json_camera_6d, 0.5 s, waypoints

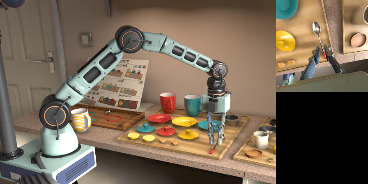R 307 186 1390, 5 96 26, 87 9 -49, 19. Base. Camera 1411, -6 -96 -27
{"arm": {"position": [0.307, 0.186, 1.390], "rotation": [0.492, -0.250, 0.834, 0.869, 0.087, -0.487], "gripper": 0.019}, "base": [0.000, 0.000, 0.000]}

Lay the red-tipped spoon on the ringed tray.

{"arm": {"position": [0.308, 0.203, 1.394], "rotation": [0.492, -0.251, 0.833, 0.869, 0.086, -0.487], "gripper": 0.019}, "base": [0.000, 0.000, 0.000]}
